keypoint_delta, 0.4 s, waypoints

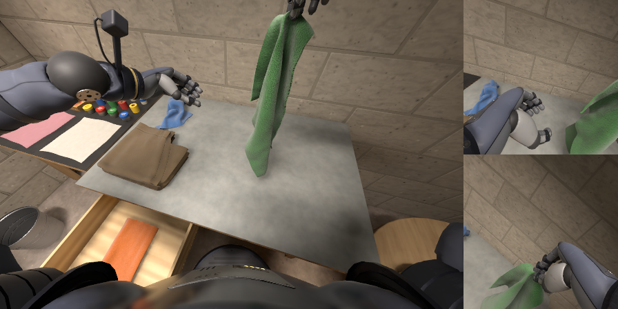R 109 56 358, 4 94 33, 11 -34 94, 0, tips 16 39 124, 22 52 126, 8 49 126, -13 48 121, -28 49 110. L -94 234 372, 78 62 7, 9 0 -100, 38, tips 15 -20 124, 21 -73 125, 4 -73 125, -12 -74 121, -28 -76 109. Base. Head 0 53. Camera 1367, 0 80 61, 100 0 0

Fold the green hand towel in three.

R494500502509501498514501497t503534483i497478490m497490494r500501500l500500500 L555491508511487516506487506t500500500i500500500r500500500l500500500 B500500500 E500500
